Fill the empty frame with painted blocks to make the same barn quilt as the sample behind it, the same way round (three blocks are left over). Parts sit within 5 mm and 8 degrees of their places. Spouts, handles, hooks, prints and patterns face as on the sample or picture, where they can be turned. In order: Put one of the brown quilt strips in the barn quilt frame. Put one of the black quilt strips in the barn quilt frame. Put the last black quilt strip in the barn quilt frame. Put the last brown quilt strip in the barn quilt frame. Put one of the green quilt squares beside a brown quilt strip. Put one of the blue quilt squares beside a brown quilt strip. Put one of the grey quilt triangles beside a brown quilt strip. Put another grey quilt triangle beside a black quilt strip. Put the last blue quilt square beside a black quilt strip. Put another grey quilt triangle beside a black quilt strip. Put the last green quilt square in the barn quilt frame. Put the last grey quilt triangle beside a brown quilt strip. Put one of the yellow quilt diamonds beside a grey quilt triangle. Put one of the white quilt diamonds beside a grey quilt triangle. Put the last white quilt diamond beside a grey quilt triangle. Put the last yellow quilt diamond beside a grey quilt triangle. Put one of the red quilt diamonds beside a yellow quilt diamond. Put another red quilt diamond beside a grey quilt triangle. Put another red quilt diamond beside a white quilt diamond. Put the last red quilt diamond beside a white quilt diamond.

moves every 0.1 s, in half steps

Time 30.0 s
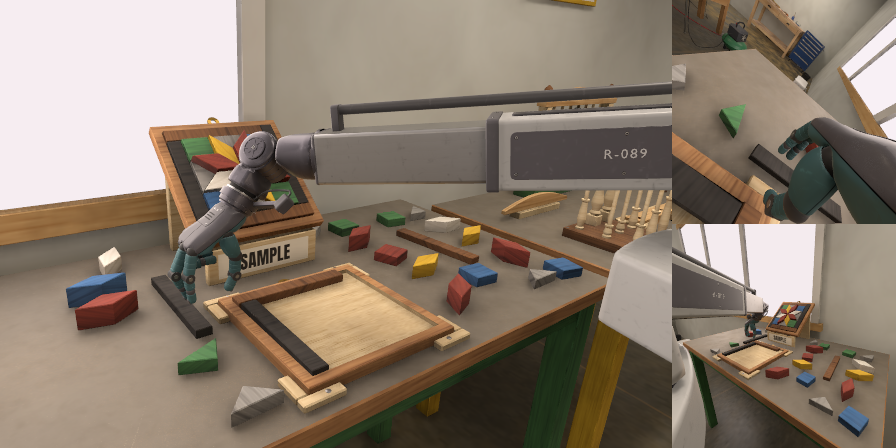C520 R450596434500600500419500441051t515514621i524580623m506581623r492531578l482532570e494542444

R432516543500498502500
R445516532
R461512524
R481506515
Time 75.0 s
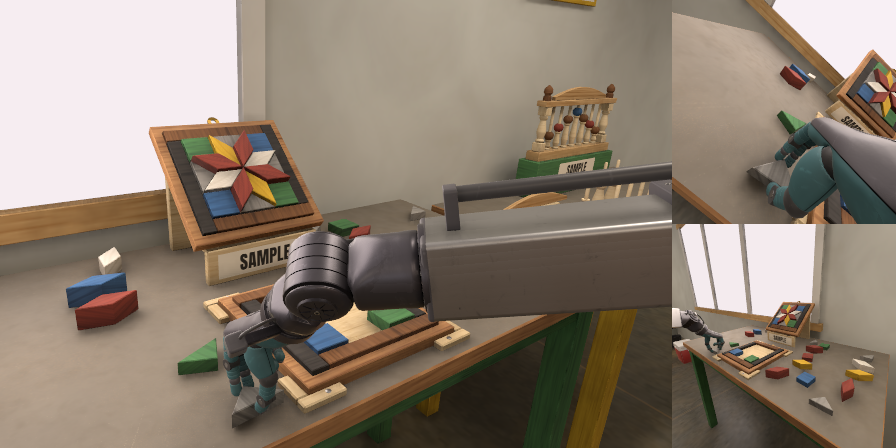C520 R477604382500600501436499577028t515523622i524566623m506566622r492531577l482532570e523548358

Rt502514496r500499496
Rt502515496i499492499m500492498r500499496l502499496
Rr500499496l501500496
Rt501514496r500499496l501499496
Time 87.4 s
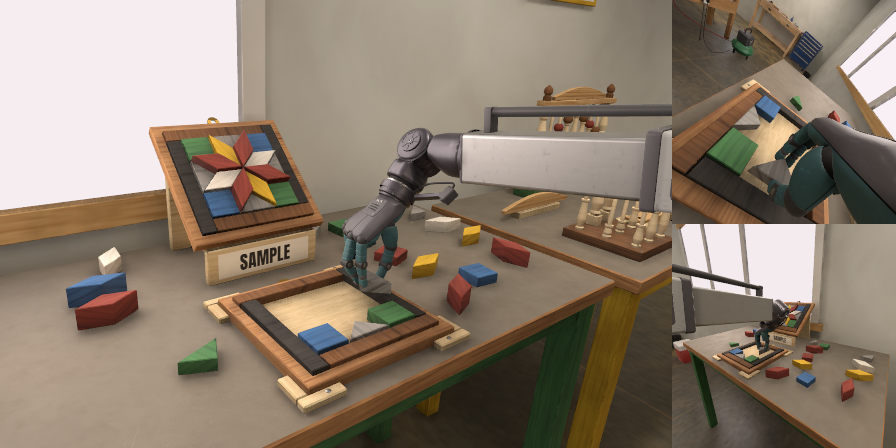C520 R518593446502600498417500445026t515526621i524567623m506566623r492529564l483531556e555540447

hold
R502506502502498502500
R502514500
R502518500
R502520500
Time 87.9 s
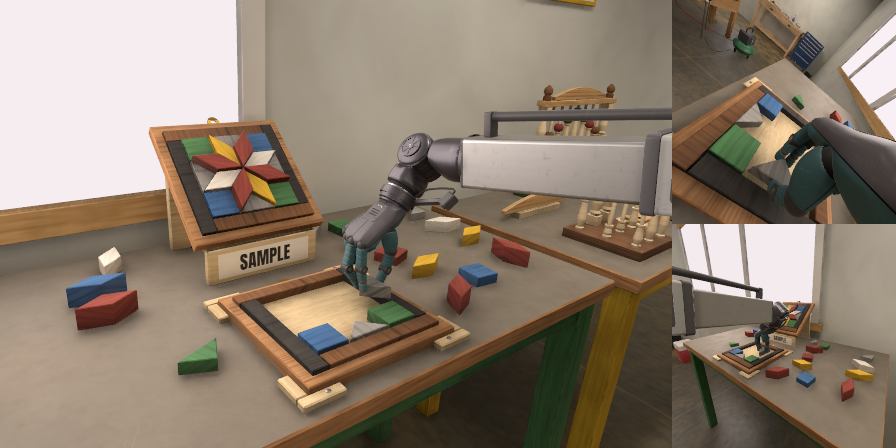C520 R519596446501600499417500444026t515526621i524567623m506566623r492529564l483531556e556542447

R502520502
R500516502
R500508502
hold
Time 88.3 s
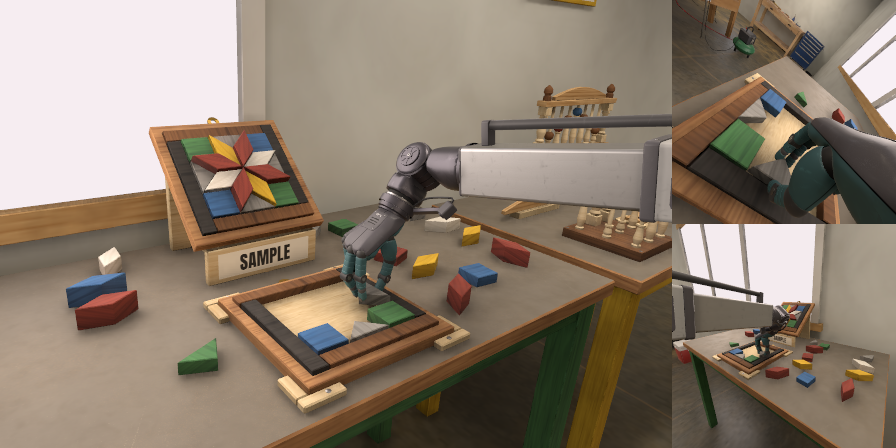C520 R518599446501600499417500444026t515526621i524567623m506566623r492529564l483531556e556545447

hold
R504500502t501511498i499494499m500494498
R504502504t500504499i500498499m500498499r500500499
R504502504t500500499i500501500m500501500r500500501
Rt500499500r499500500
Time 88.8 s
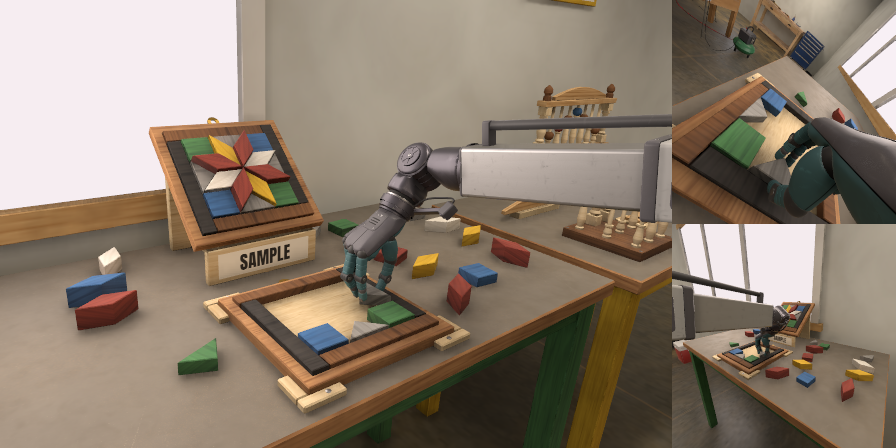C520 R519599446501600499417500444028t515525621i524568623m506568623r492529564l483531556e556545447

Rt500499500i499500500r500500499
R502500502t500498501i499500500m500501500r500500499
R502498502t500496501i500503500m500503500
R502494504t500491501i500508500m500509500r500500503l500499504
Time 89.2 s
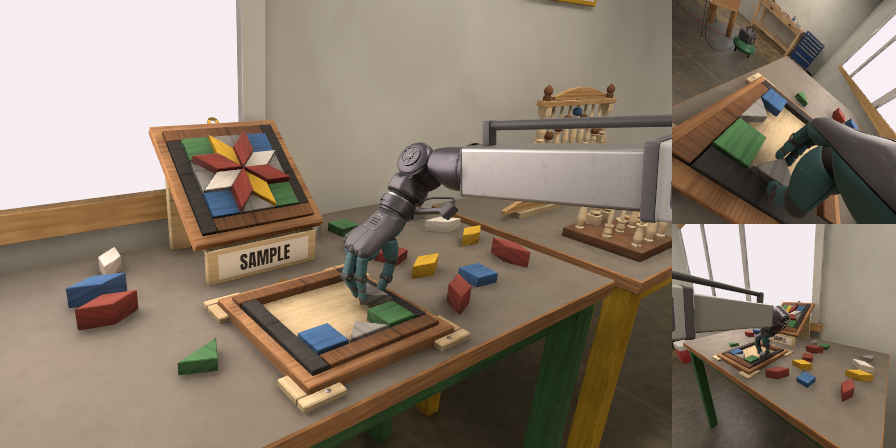C520 R519599446501600499417500444031t515523622i524570623m506570623r492529564l483531556e556545447

R506478506t500487500i500512500m500512500r500499505l500500504
R512464507t500488500i500511500m500512500r499502509l500501507
R529468517t500490500i500510500m500510500r499502507l500500505
R549480530500502500500t500491500i500510500m500510500r500501504l500500506
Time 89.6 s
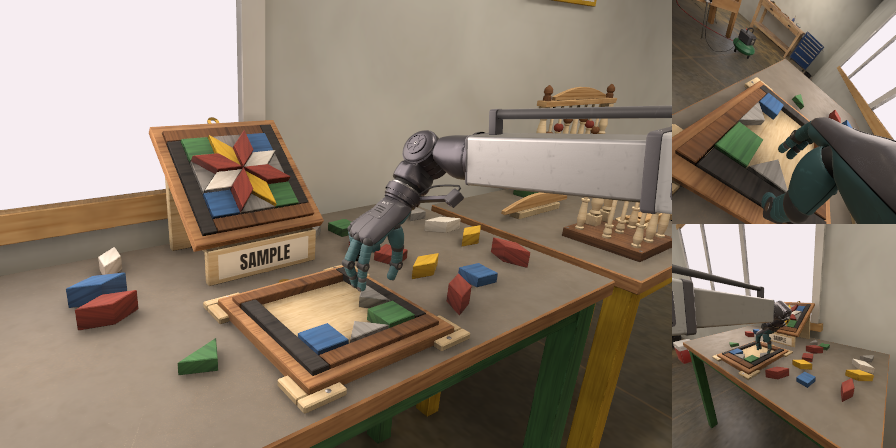C520 R522594448501600499417500444060t515509622i524584623m506584623r492530573l483531563e559540449

R568488545t500490500i500510499m500510500r500501504l500501506
R580492553500504500500t500493500l500502506
R586496554t500497500l500501502
R591498556502504500500r500501501l500501502
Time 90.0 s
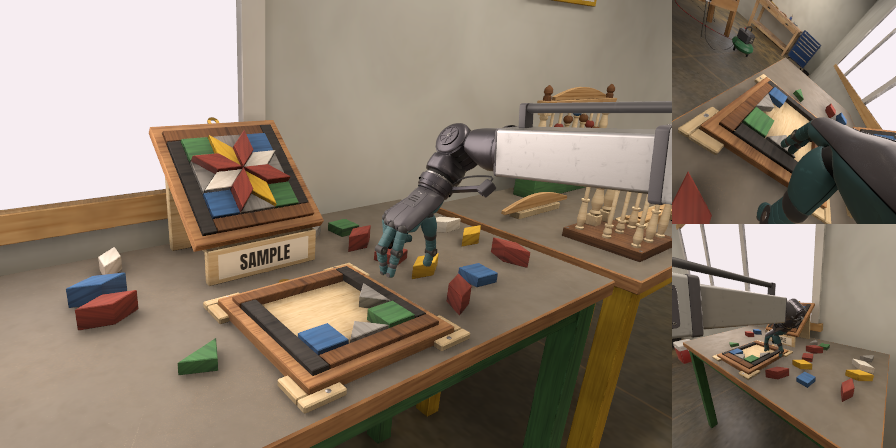C520 R539592459500600499416500446078t515500622i524593622m506594623r492531577l482532569e574539457

R591500556502504500500
R589502556
R589504556500504498500l500500501
R589506556
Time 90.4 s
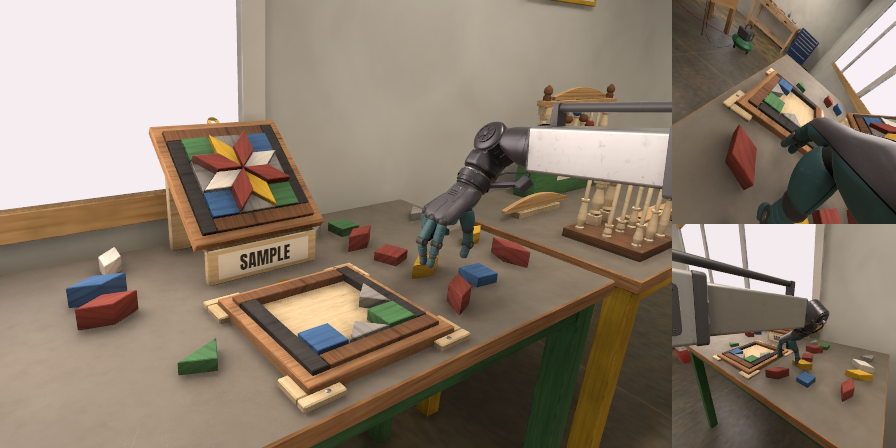C520 R558592471500600500414500449078t515501622i524593622m506594623r492532578l482533570e591539466

R582510552500504498500
R576514549
R558520536502502500500
R535526522
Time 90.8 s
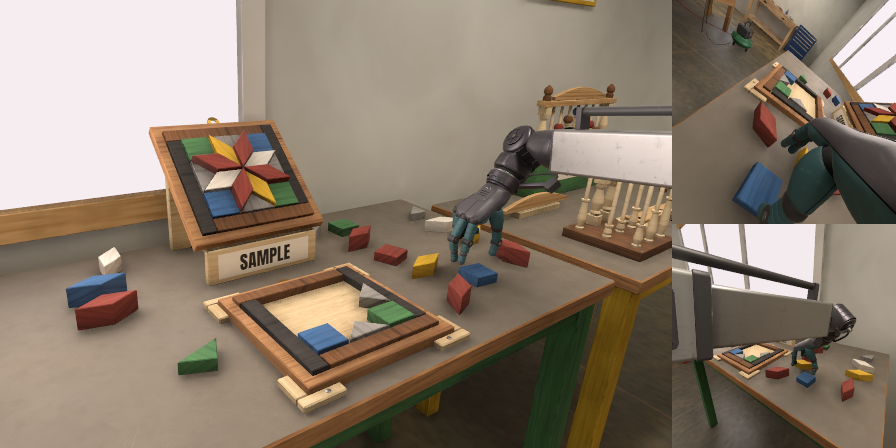C520 R573595480500600500413500450078t515501622i524593622m506594623r492532578l482532570e605542474

R517520511
hold
hold
hold
hold
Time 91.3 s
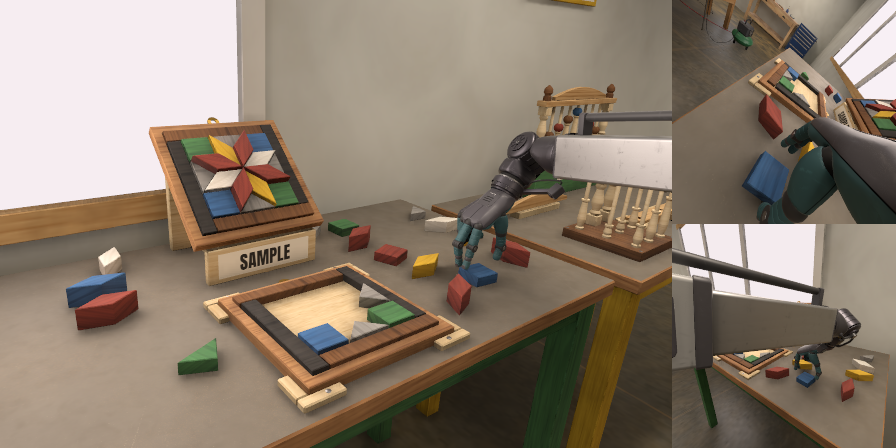C520 R576598482500600500413500451078t515501622i524593622m506594623r492532578l482532570e607544475

R500514500t500502500i500498501m500499500
R500528500t500505500i500495501m500496500
R500528502t500509500i500492501m500492500
R502520502500502500500t500510500i500490501m500490500
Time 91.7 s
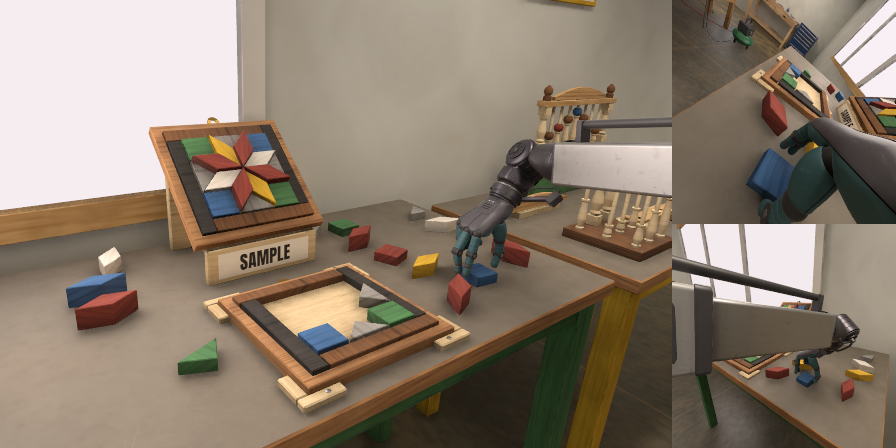C520 R576602482500600500413500451069t515505622i524588623m506590623r492532578l482532570e607547475

R502510500t500509500i500489500m500489500
Rt500507500m500495500
R500500502t500506500i500499500m500495500
Rt500497500i499503500m500498499
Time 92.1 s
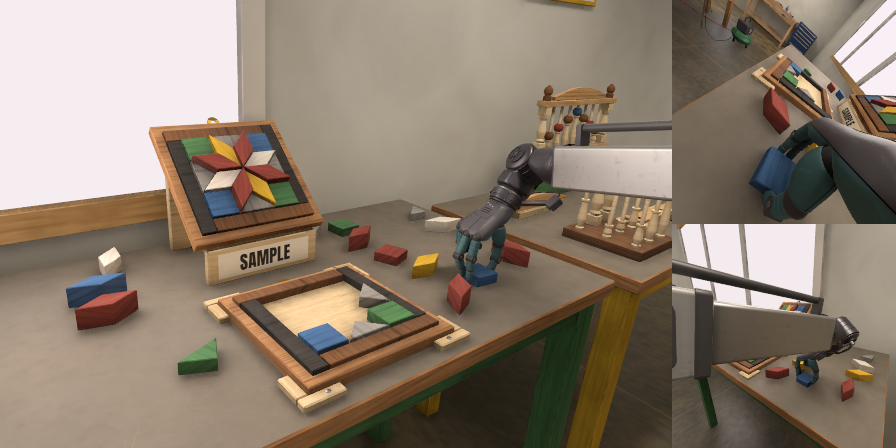C520 R576604482500600500413500451052t515514622i524580623m506581623r492532578l482532570e607549475

Rt500502499i499499500m500495499r500499497l501500498
Rt500509498i499495499m500493498r500499496l501499496
Rt501512498i500494500r500499496
Rt500515497i500491499m500489498r500499496l501499496
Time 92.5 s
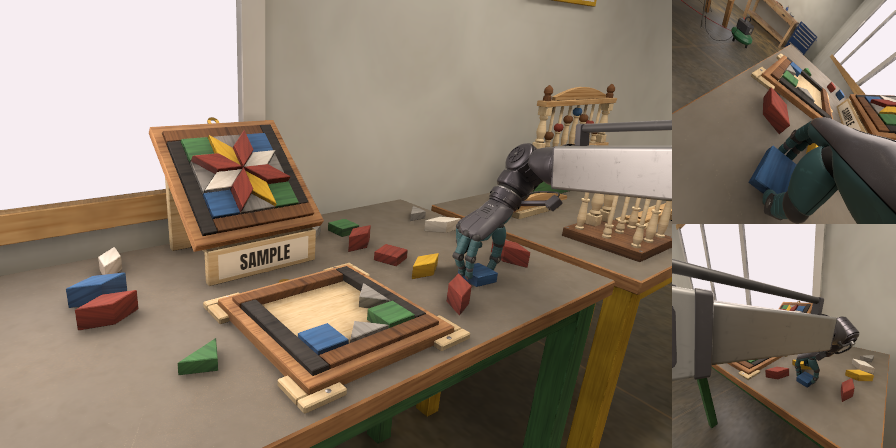C520 R576604482500600500413500451050t516514622i523579623m506579623r492531575l483532567e607549475

Rt500514498r500499496l502500496
Rr500499496l501500496
R500496500r500499496l501500496
R498480500i499493500r500499496l500499496
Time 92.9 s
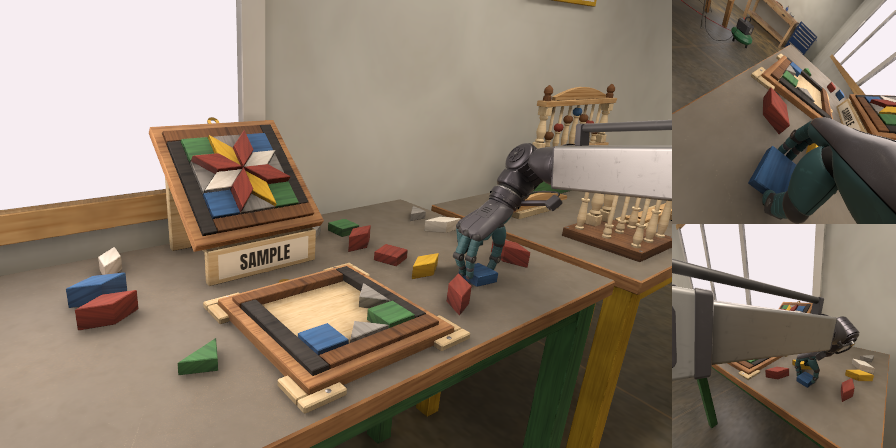C520 R576603482500600500413500451049t515513622i524578623m506578623r492529571l483531561e607548475

R494460498r500499496l500500496
R478446491500498500500t500515497r500499496
R455444486r500500496
R435460479500496498500
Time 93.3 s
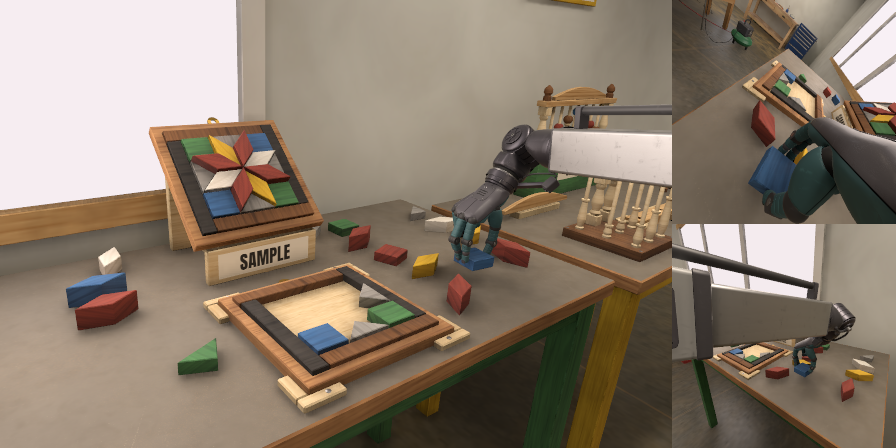C520 R571593480500600501413501451049t515514622i523578623m506578623r492528566l483531557e602539473

R421474473
R413486470498496500500r500500497
R409494468498494502500
R409498468500494502500
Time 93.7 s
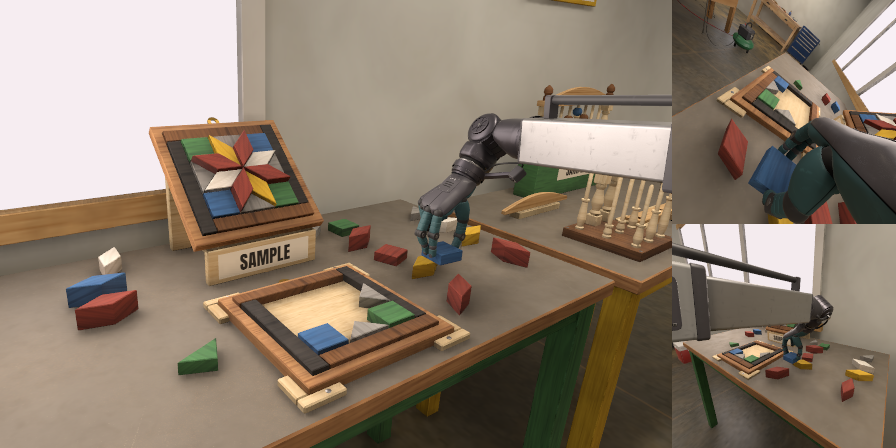C520 R552589473501600500415501447049t515514622i523578623m506578623r492529564l483531557e585536469

R409500468
R409502468500496500500
R409502468
R409504468500496502500
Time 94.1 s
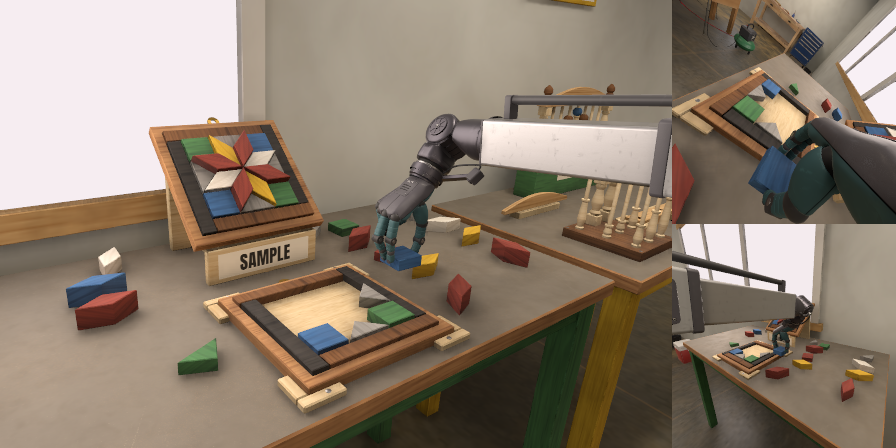C520 R532590466502600501417502445049t515514622i523578623m506578623r492529564l483531557e566536464

R411506468500494502500
R415506472
R425508475500496502500
R441508481
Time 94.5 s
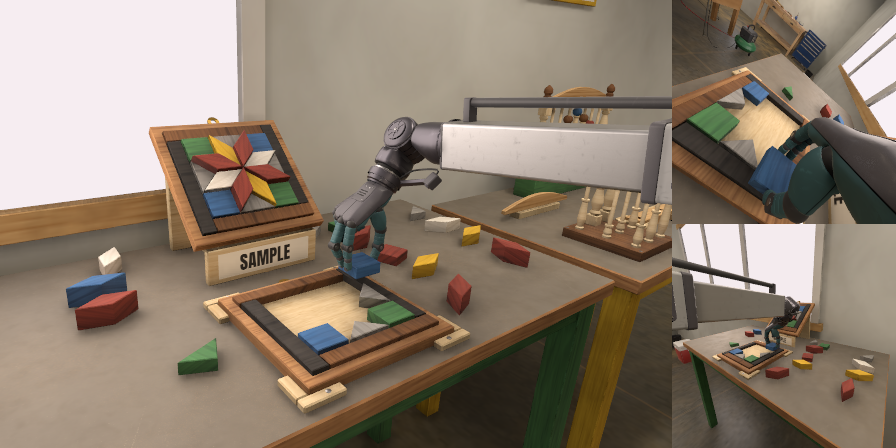C520 R512592459502600501419502442049t515514622i523578623m506578623r492529564l483531557e548538459

R459508486
R480504493500498500500
R494500498
hold
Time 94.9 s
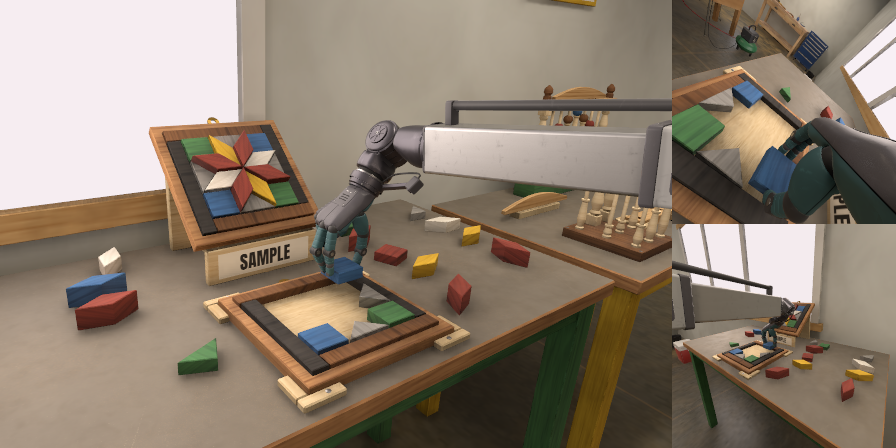C520 R506593457502600501419502441049t515514622i523578623m506578623r492529564l483531557e543539458

hold
R502508500
R500516500
R500520502
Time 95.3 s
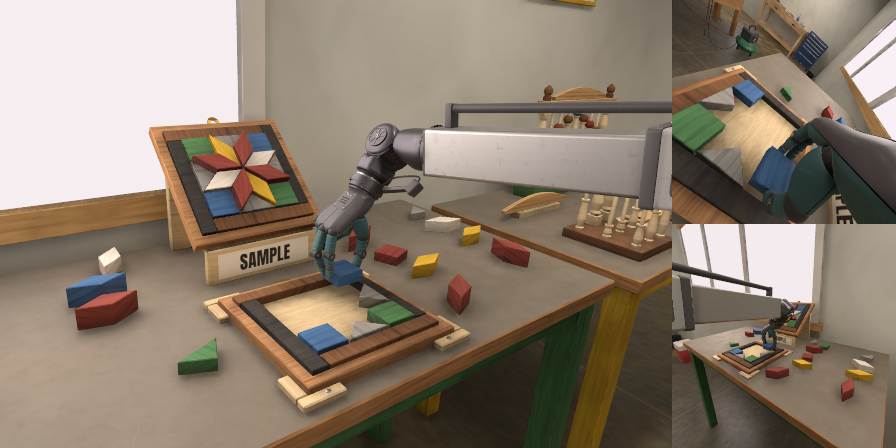C520 R506594457502600501419502441049t515514622i523578623m506578623r492529564l483531557e543541458

R500522502
R502520502
R502516502
R502508502
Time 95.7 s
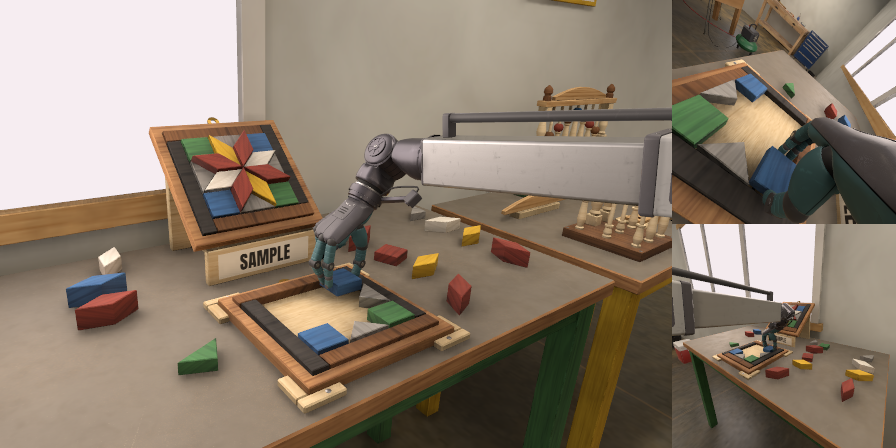C520 R506599457502600501419502441049t515514622i523578623m506578623r492529564l483531557e543545458

R502502500
hold
hold
R502500504t500511498i500495499m500493499
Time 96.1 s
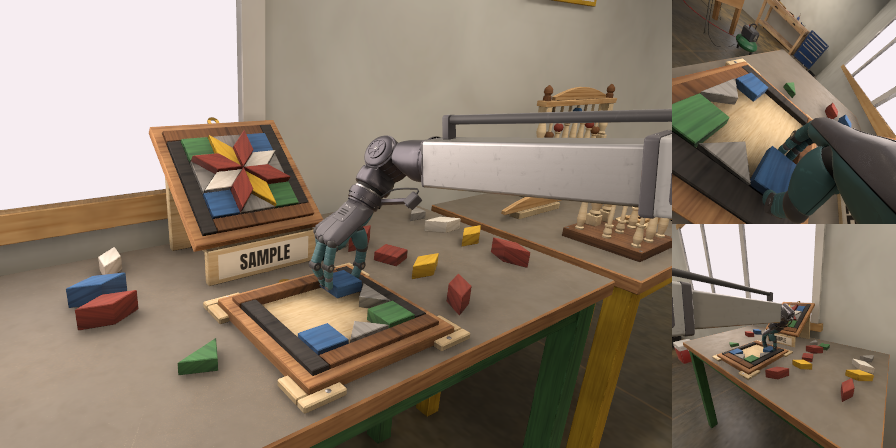C520 R506599457502600501419502441049t515514622i523578623m506578623r492529564l483531557e543545458

R502502506t500504500i500498500m500498500r500500499
R502502508t500499500i500501500m500500499r500500501
R502502508m500500499r499500500
Rt499499500m500501500r500500499
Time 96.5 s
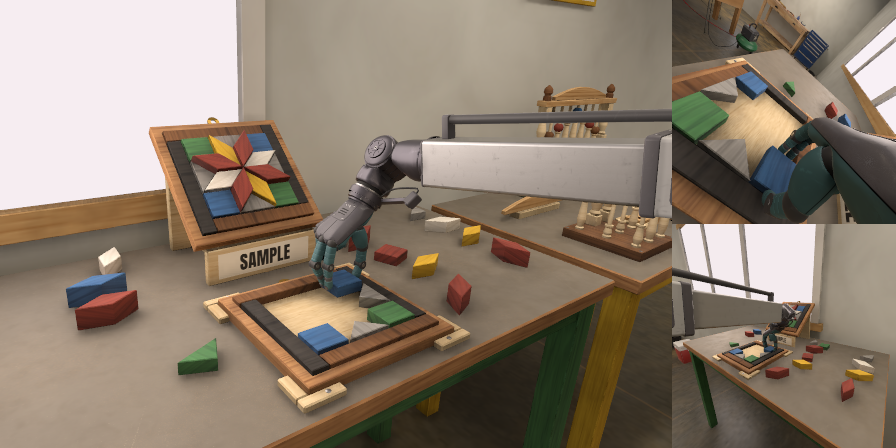C520 R506600458502600501419502441052t516513622i524580623m507580623r492528565l483531557e543545459

Rt499498500i500501500r500500499
R502498502t499496500i500503500m500503500
R502494502t499492500i500508500m500507500r500500503l500500503
R502478504498502500500t499491500i500508500m500509500r499501506l500500504
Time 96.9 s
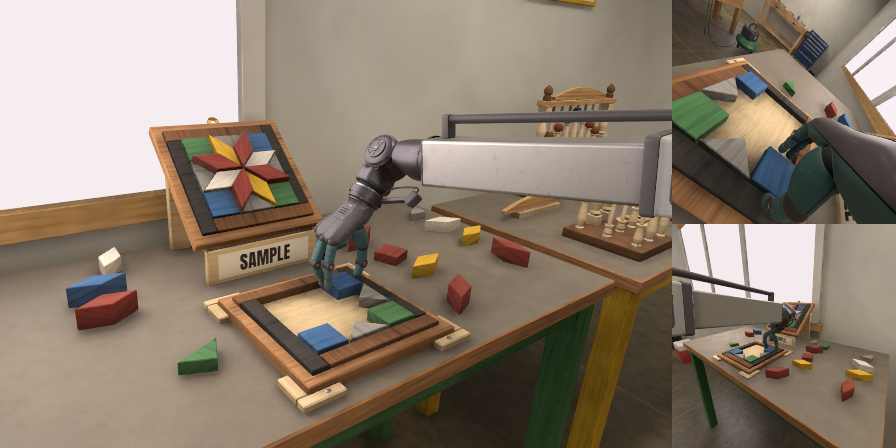C520 R507599458502600501419502441060t515509622i524584623m507583623r492528566l483531558e543545459

R504464508498506500500t500495500i500507500m500507500l500500509
R509468518500512502500t500499500r499503506l500500505
R513480525500520502500r500502505l500500506
R518490535500526500500r500501503l500500505
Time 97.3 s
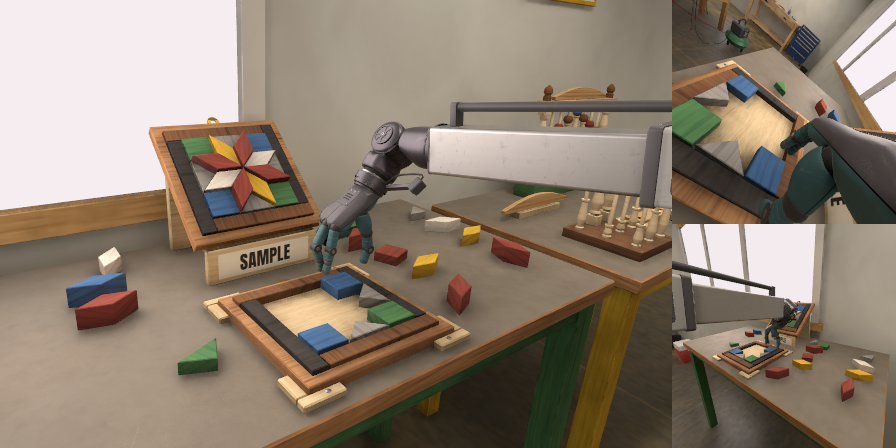C520 R508593462501600500414501449072t515504622i524591623m507590623r491531574l483531565e546540460

R522494543500532500500r500500502
R524496547500536500500r500500502
R524498547500536500500r500500502l500501502
R524498547502536502500
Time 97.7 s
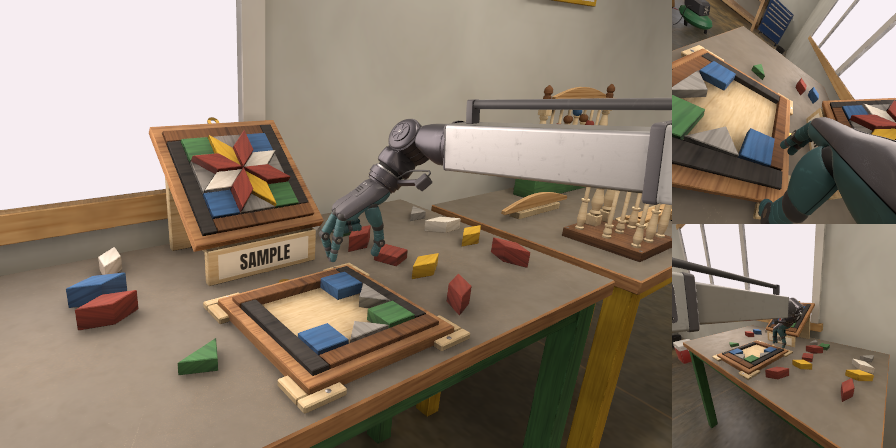C520 R513592471501600500404501472072t515504622i524591623m507590623r492531577l482531569e553539463

R524498547502536502500
R524500547500536500500l500501502
R524500547500536500500
R524500547502534502500l500501501
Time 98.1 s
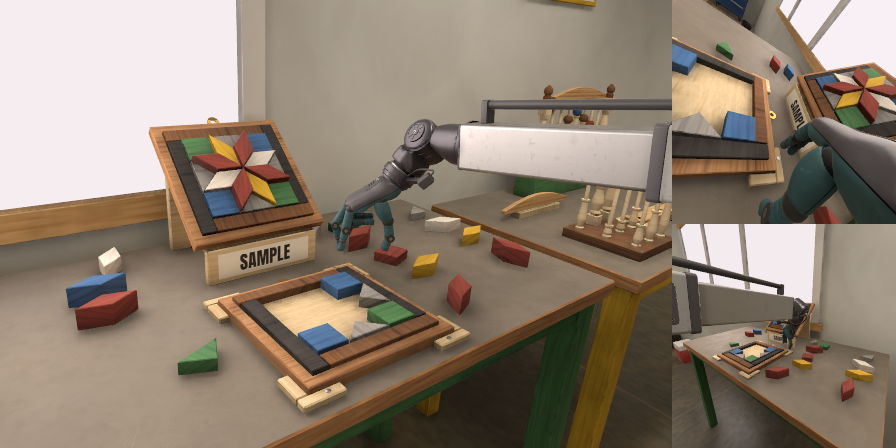C520 R518592481501600500400501500072t515504622i524591623m507590623r492531578l482532570e560539465

R522502545502534502500
R522502543500534500500
R522502541500530500500
R517502533502524500500
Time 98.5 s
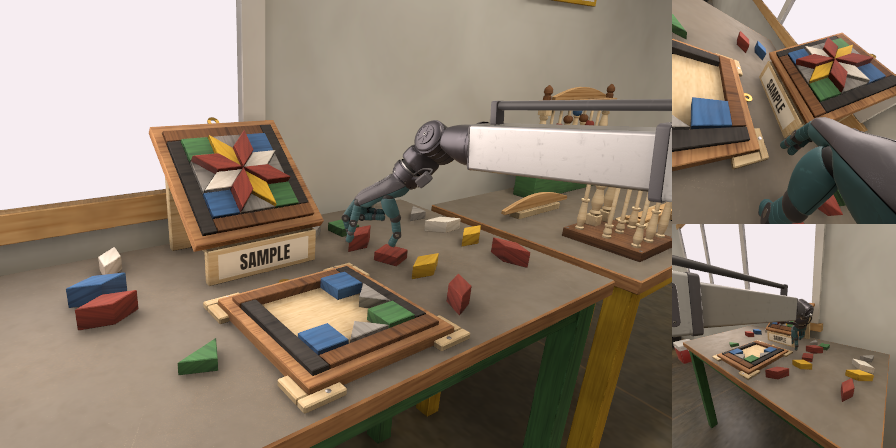C520 R522593491500600500403500524072t515504622i524591623m507590623r492531578l482532570e565539467

R513502523502518500500
R507500512500510500500
hold
R502500502
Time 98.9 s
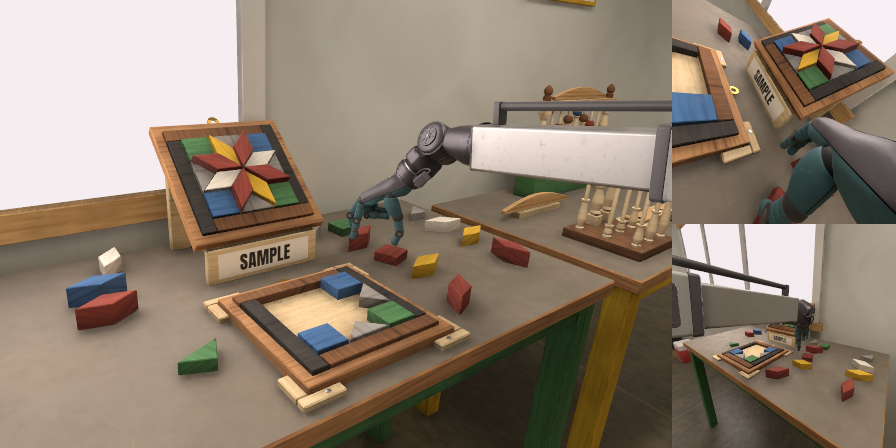C520 R524593494500600500406500533072t515504622i524591623m507590623r492531578l482532570e565540468

hold
hold
hold
B503501500
B511503500
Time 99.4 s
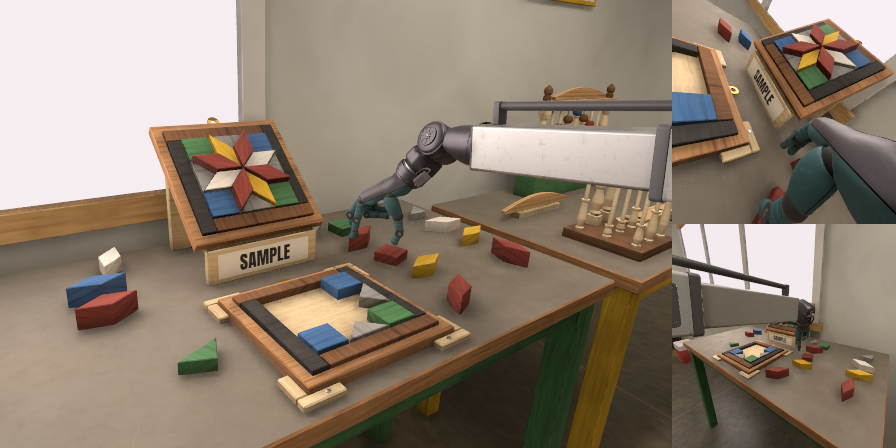C520 R524593494500600500406500533072t515504622i524591623m507590623r492531578l482532570e565540468

B523505500
R498504506500500500500 B535507500
R498504506 B545510500
B551512500
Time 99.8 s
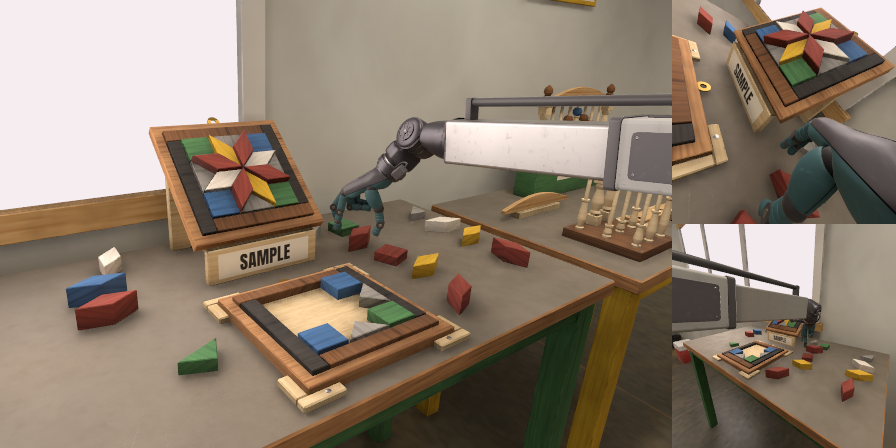C520 R513593509500600500406500533072t515504622i524591623m507590623r492531578l482532570e556540480

B555513500
B557513500
B556512500
B551511500
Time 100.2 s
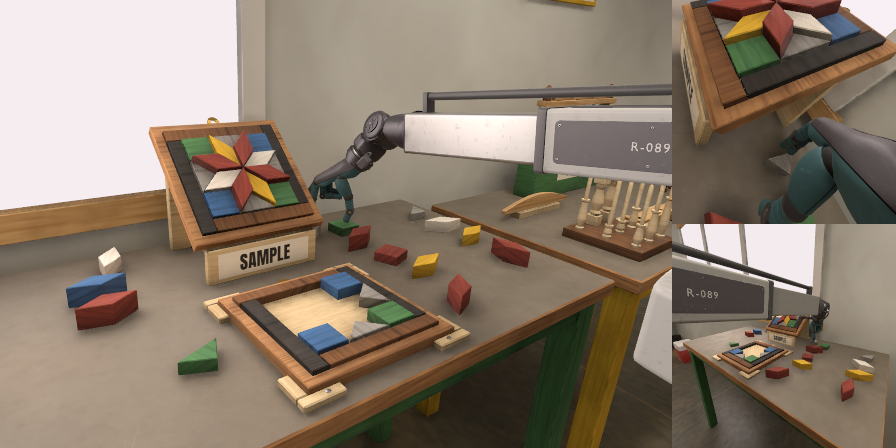C520 R498593529500600500405500533072t515504622i524591623m507590623r492531578l482532570e542540500

B544510500
B535508500
B524505500
B512503499
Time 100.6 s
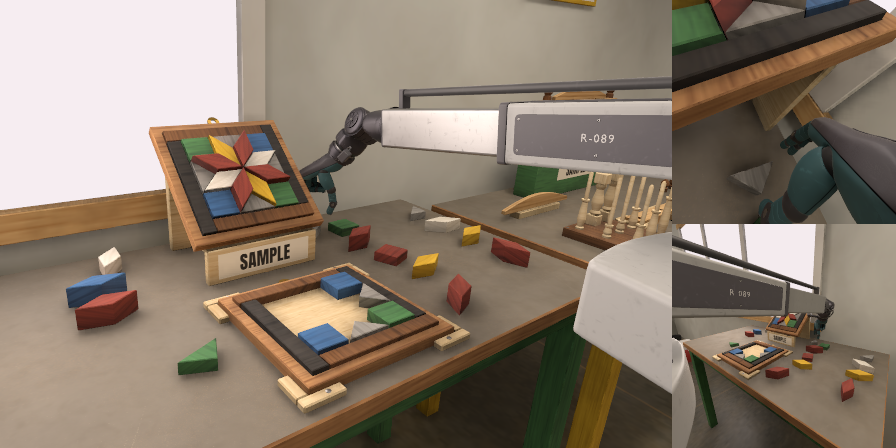C520 R490593540500600500405500533072t515504622i524591623m507590623r492531578l482532570e532540513

hold
hold
hold
hold
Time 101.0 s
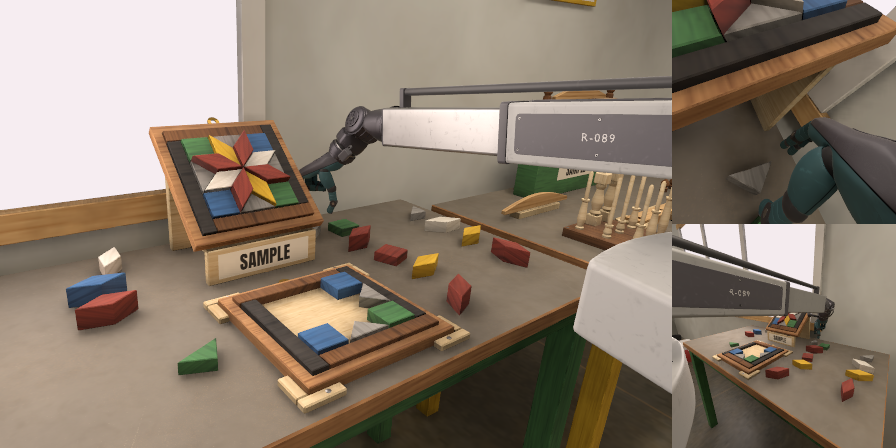C520 R490593540500600500406500533072t515504622i524591623m507590623r492531578l482532570e532540513

hold
hold
R500518498t500501500m500499500
R500538496t500505500i500496500m500496500
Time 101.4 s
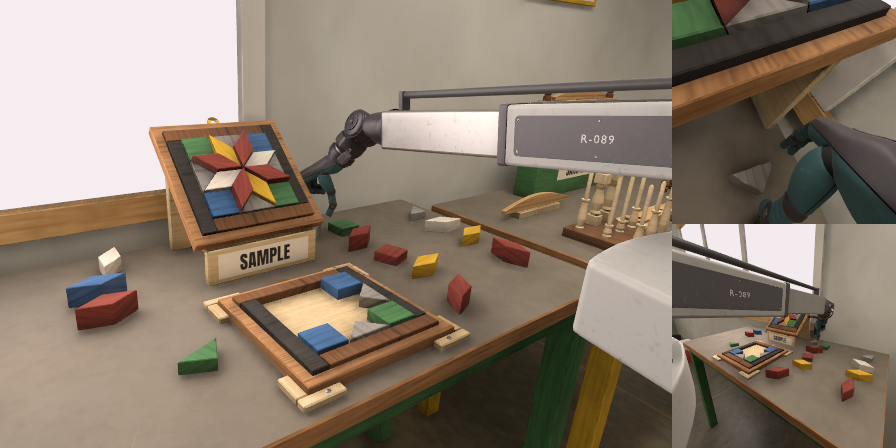C520 R490596539500600500406500533071t515505622i524590623m507590623r492531578l482532570e531541513

R500544498t500508500i500493500m500492500
R500540500t500510500i500490500m500490500
R502532500t500509500i500490500m500489500
R502520500t500507500i500489500m500489500
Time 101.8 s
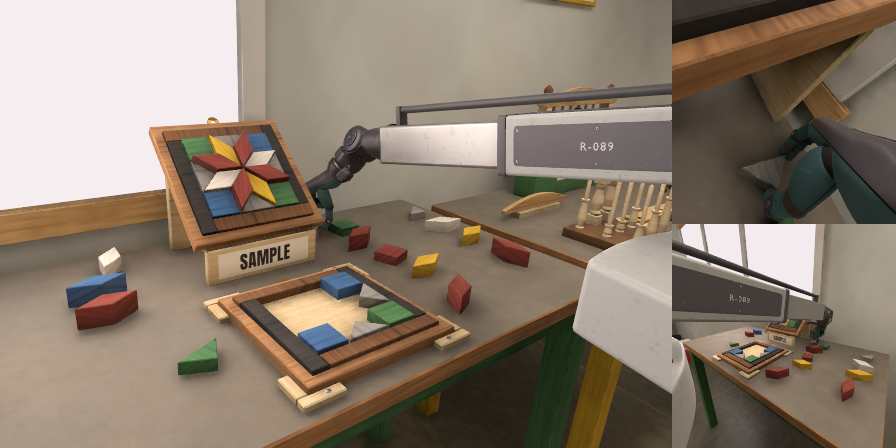C520 R490604539500600500406500533047t515516622i524578623m507577623r492531578l482532570e531549513

R502510502t500505500i500489500m500489500
Rt500505500i500489500m500495500
Rt500494500i500502500m500494500
Rt500500499i499499500m500498499
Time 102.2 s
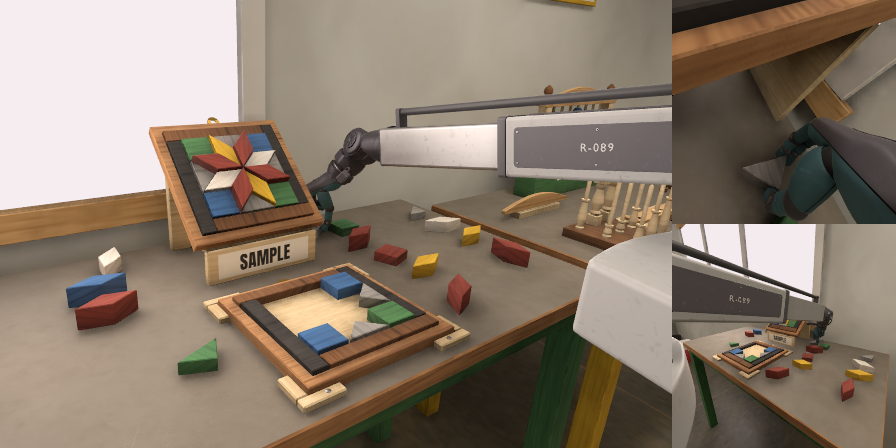C520 R490605539500600500406500533042t515515623i524573623m506569623r492531578l482532570e531550513

Rt501508498i499496499m500497498r500499497l501500498
R500500500t501515497i499491499m499493498r500499496l502499496
Rt501511498m500494499r500499496
Rt500510498i499490499m500494499r500499496l502499496
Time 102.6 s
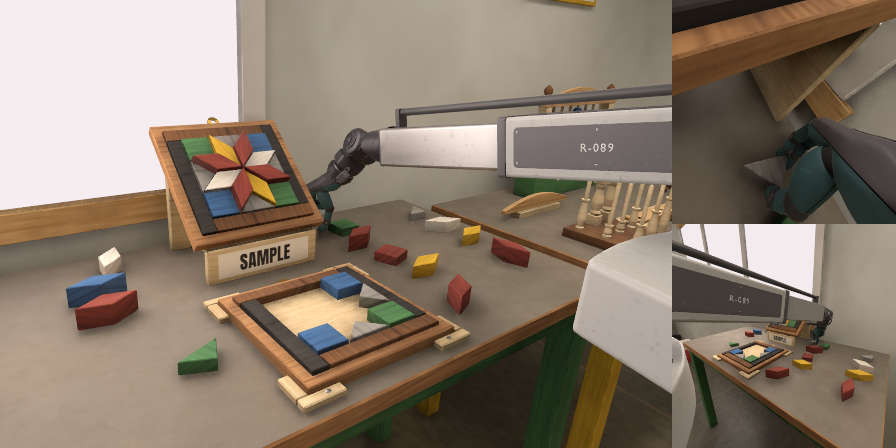C520 R490605539500600500406500533034t515519621i524572623m506564622r492530575l483531566e531550513

R502496502t501511498i498488498r500499496l501499496
R506478500t501512498i498488498r500499496l501499496
R512460493500498500500t501513498i498488498r500499496l501499496
R527456481500494500500t501514497m500498500r500499496l501500497
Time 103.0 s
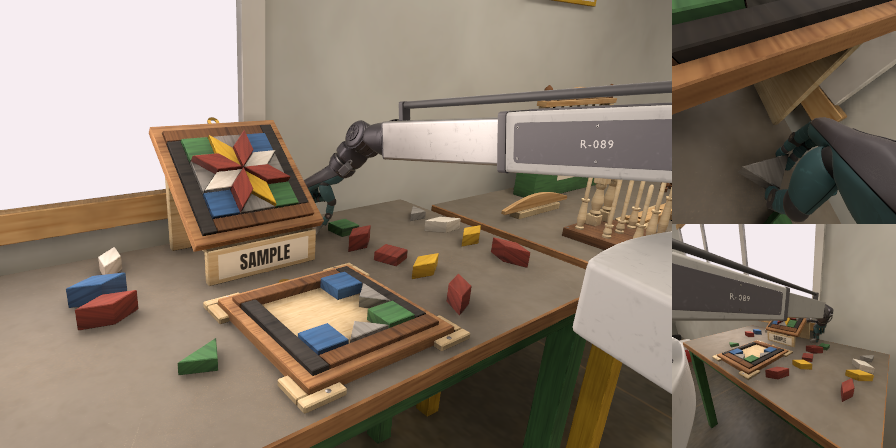C520 R491599538500600501405500532033t515519622i524571623m506562621r492529570l484530561e532546512

R543460466500488500500r500499496l500500497
R558462449498484502500r500499496
R569464439498482502500t502515497i498487498m500497499r500500496l500501498
R571472431498480500500
